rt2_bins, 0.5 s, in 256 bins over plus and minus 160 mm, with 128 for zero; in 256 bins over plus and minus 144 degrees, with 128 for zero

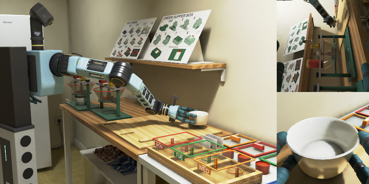R 500 -685 70, 43 -88 -19, -90 -44 1, 89, tips 19 -52 132, 19 52 132, -19 45 131, -19 -45 131. L 164 234 155, 21 -98 3, 3 -3 -100, 112, tips 19 66 131, 19 -66 131, -19 -66 131, -19 66 131. Base. Camera -824 -1454 448, 75 65 -16, 65 -76 -1

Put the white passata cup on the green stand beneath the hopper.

0 162 215 141 128 128 128 87 128 128 128 128 128 128 128 128 128 128 128 128 128 128 128 128 128 128 0 128 128 128 128 128 128 128 128 128 128 128 128 128 128 128
